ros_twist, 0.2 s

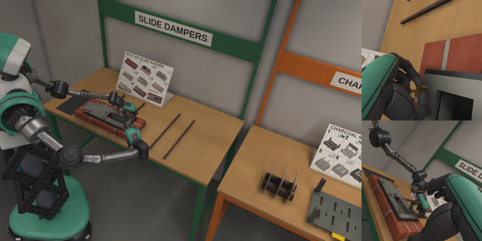R 475 -301 238, -1 65 -76, 0 76 65, 96, tips 15 -8 124, 21 102 125, 4 103 125, -13 103 121, -27 98 105. L 621 52 58, 5 23 -97, -97 23 0, 2, tips 18 -34 106, 18 -58 107, 6 -45 63, -10 -43 56, -22 -42 51. Base. Camera 120 -1430 1397, 39 64 -66, 88 -46 8

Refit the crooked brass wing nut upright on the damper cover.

right_twist: {linear: {x: 0.000, y: 0.000, z: 0.000}, angular: {x: 0.00, y: 0.00, z: 0.00}}
right_gripper: {position: 0.096}
right_thumb: {thumb_x: 0.000, thumb_y: 0.000, thumb_z: 0.000}
right_index: {index_x: 0.000, index_y: 0.000, index_z: 0.000}
right_middle: {middle_x: 0.000, middle_y: 0.000, middle_z: 0.000}
right_ring: {ring_x: 0.000, ring_y: 0.000, ring_z: 0.000}
right_little: {little_x: 0.000, little_y: 0.000, little_z: 0.000}
left_twist: {linear: {x: 0.000, y: -0.003, z: -0.005}, angular: {x: -0.04, y: 0.01, z: -0.69}}
left_gripper: {position: 0.000}
left_thumb: {thumb_x: 0.000, thumb_y: 0.000, thumb_z: 0.000}
left_index: {index_x: 0.000, index_y: 0.000, index_z: 0.000}
left_middle: {middle_x: 0.000, middle_y: 0.000, middle_z: 0.000}
left_ring: {ring_x: 0.000, ring_y: 0.000, ring_z: 0.000}
left_little: {little_x: 0.000, little_y: 0.000, little_z: 0.000}
cmd_vel: {linear: {x: 0.000, y: 0.000}, angular: {z: 0.00}}
